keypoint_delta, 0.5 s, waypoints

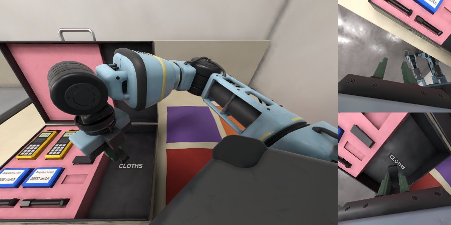R -146 301 163, 0 100 0, 54 0 84, 21. L -376 262 -83, 0 100 1, 97 0 26, 40. Base. Head -40 42. Camera 426, 0 67 74, 100 0 0

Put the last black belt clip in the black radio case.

R424512471518500514482500484 L500500500 B500500500 E501500
